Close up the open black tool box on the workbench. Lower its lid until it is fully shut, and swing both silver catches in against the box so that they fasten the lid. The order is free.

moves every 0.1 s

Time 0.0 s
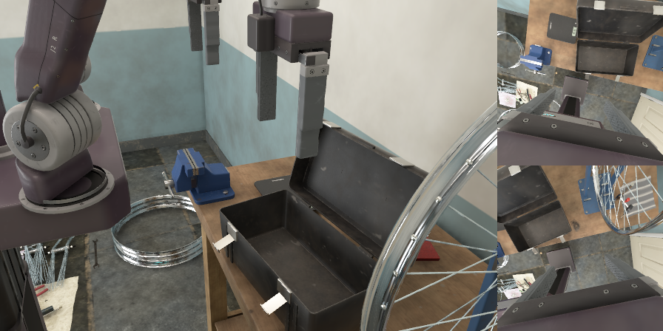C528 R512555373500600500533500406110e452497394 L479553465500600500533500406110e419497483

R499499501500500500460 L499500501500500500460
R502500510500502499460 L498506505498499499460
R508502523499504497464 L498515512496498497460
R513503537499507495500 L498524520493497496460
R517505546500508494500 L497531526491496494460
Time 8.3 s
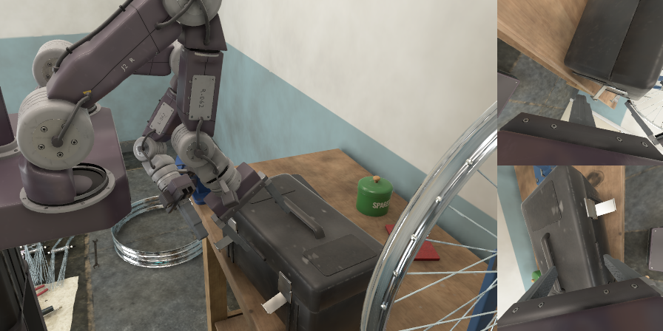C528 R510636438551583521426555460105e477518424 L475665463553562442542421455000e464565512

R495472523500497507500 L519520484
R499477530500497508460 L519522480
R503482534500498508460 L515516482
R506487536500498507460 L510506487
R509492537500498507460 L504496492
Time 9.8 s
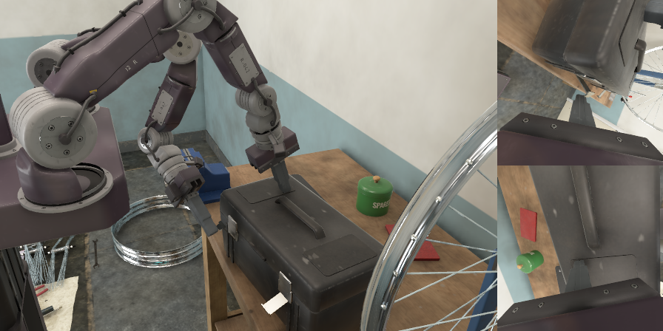C528 R524637476529593521418535456000e474523438 L481651452553562442542421454000e465550491

R500515499 L513487507
R500516499 L515492508
L515497508
R499517499 L515499508
R499517498 L515500508
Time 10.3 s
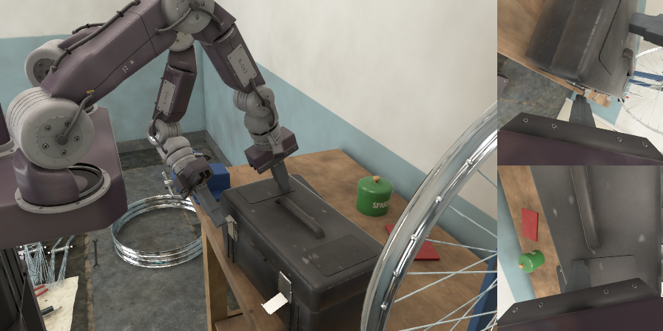C528 R524637476530593522418537456000e474524438 L486647454553562441541421454000e464544495

R498518498 L517501509
R498519498 L519502510
hold
L517500508
hold
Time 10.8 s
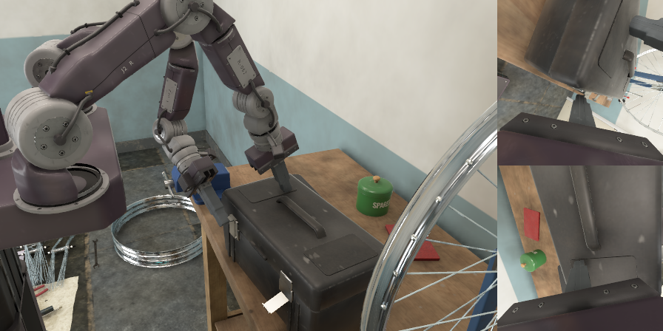C528 R525637476532592522419538456000e474524438 L488648456551562440541422454000e463543498

R495519496
hold
L510500503
L499500497
R494517495 L489500488
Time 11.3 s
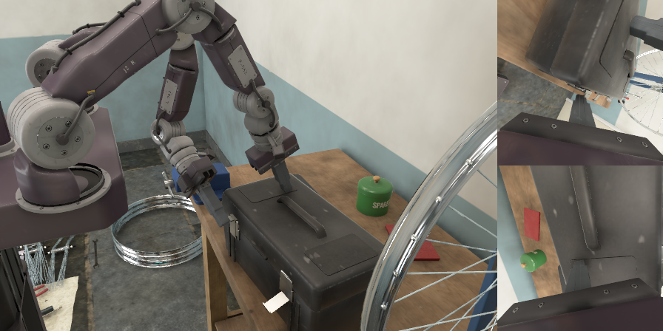C528 R525637476531592522419538456000e474524438 L487648455553562441542421455000e463544497

R503501500500500500510 L504501502500501501500
R503501501500500500505
hold
hold
hold
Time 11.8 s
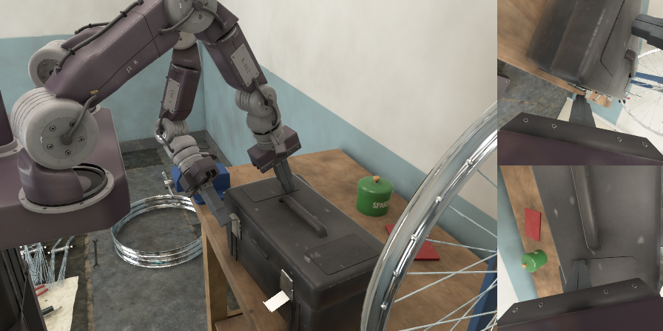C528 R526636476531592522418538456000e473523438 L488648456551563441542422454000e463543498

R502492496 L494499496
R506481491499501501500 L489500490
R513478478498502501500 L492502477500501499500
R519483465497502501500 L500504464500502499500
R522490457497502500500 L508508457500503499500
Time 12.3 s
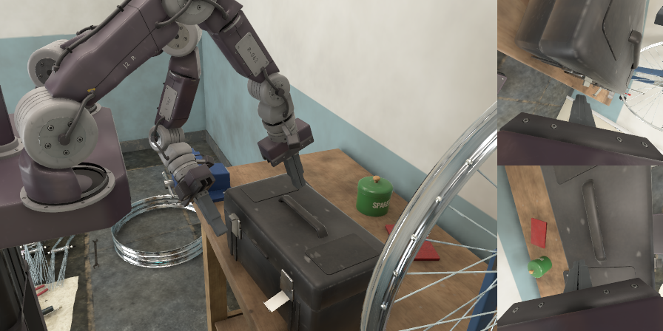C528 R533628466530594518417535457000e474519432 L487650445550562440540421453000e464545488

R524494455497502499500 L512512456500503499500
R523498456496502499500 L516515459500503499500
R523500458496501499500 L518518462500503500500
R522502458496501498500 L520520464500503500500
R522504458496502498500 L521520466500502499500
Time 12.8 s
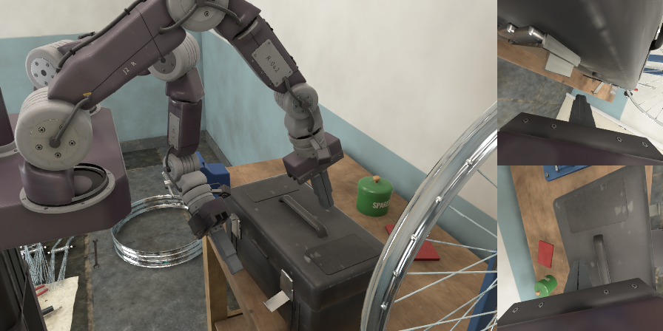C528 R545628443532594512416534457000e479519421 L496659424547562437537421451000e462552469

R521507457496502498500 L522521468500502499500
R519511459496501498500 L522523471
R513517470497501498500 L523525475500497500500
R506521482 L522524478500492500500
R501519492 L516516484500493499500
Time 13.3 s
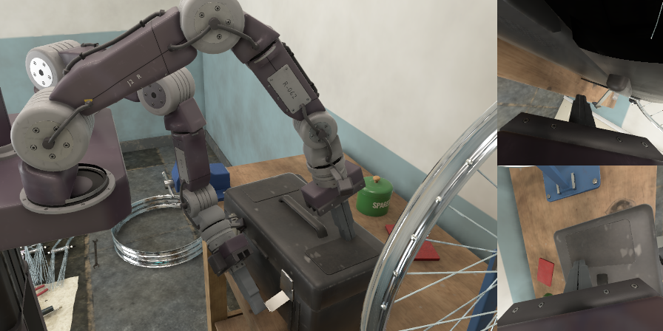C528 R553636427534594508416534457000e486526414 L508671409550561439539421453000e459567459

R499513498 L510505489
R498514499 L505497493501500500500
R499516499 L501491495501502500500
L497486496500503500500
R499516499 L495482497500505500500
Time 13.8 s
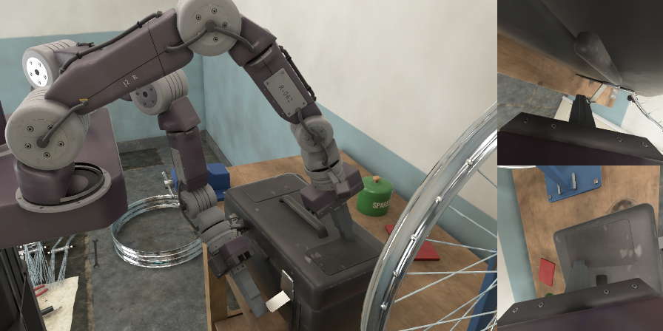C528 R552636427536593508417536457000e487527414 L507667405550561438537421452000e458566456

L496479497500505501500
L499476496500504501500
L504475496
L507475497
L511477499499499500500
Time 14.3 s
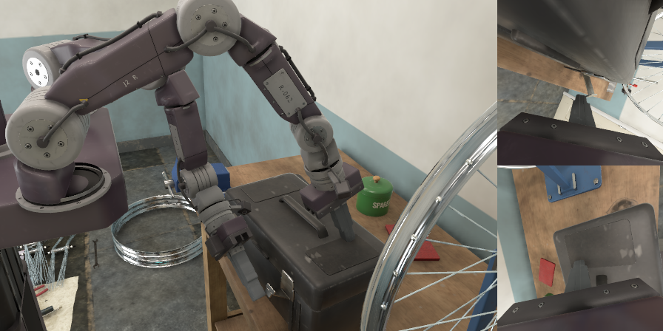C528 R552636427536593508417536457000e487527414 L506654404546562436536421450000e458554457

L514480501499498500500
L516484504500497500500
L516488506500497500500
L515493507500497500500
L515497506500497500500
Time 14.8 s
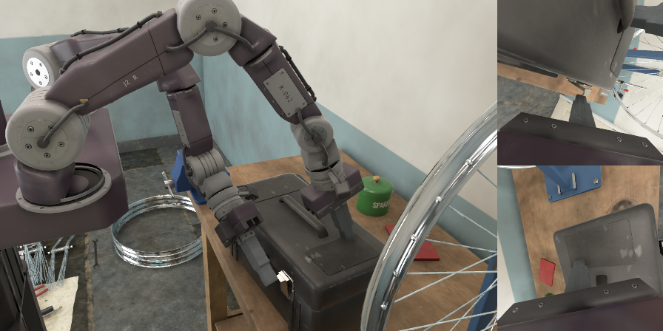C528 R552637427536593508417536457000e487527414 L512647406550561438538421452000e457547459

R498517499 L515499506
R498518498 L516501507500498500500
R497519498 L519501509
L520501509
R495520497 L518501509
